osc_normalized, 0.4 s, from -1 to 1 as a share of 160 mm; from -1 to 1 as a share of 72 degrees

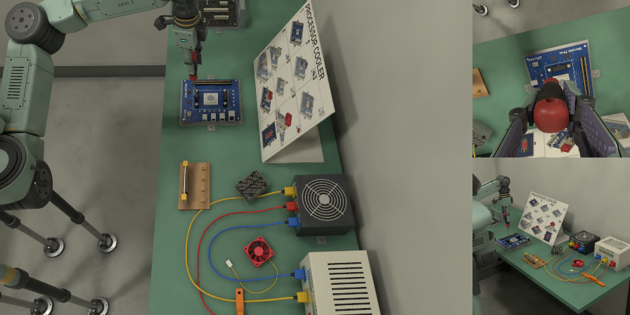R 600 376 1007, 1 -1 -100, 22 97 0, 31. Camera 668 -338 1745, 5 48 -87, 100 -4 3

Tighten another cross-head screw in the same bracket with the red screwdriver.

[-0.002, 0.079, 0.043, -0.001, 0.002, 0.669, 0.63]
